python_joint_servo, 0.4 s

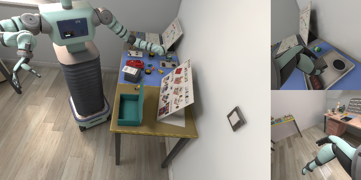R joints 63 88 -47 139 94 -119 -151, 450 -311 1131, 69 24 -68, 11 -97 -23, 81, tips 13 -10 103, 18 89 104, 3 90 105. L joints 10 43 27 70 25 -107 155, 307 745 862, 28 37 -89, 81 -59 0, 19, tips 12 -17 105, 13 -61 106, 5 -37 60. Torso joints 296. Base. Camera 1133 -152 1691, -55 38 -74, 48 87 9
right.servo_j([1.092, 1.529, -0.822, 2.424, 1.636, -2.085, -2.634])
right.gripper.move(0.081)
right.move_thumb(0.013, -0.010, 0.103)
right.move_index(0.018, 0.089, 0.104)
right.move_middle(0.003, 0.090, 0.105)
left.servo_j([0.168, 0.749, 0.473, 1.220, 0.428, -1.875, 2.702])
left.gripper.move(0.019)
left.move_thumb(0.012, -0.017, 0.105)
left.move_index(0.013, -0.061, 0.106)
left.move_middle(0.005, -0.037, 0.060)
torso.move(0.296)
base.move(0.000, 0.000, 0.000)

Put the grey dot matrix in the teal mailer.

right.servo_j([1.093, 1.529, -0.821, 2.423, 1.637, -2.085, -2.635])
left.servo_j([0.092, 0.598, 0.540, 1.653, 0.485, -2.109, 2.611])
left.gripper.move(0.005)
left.move_thumb(0.014, -0.032, 0.102)
left.move_index(0.015, -0.046, 0.103)
left.move_middle(0.005, -0.037, 0.057)
base.move(0.000, 0.000, -0.001)
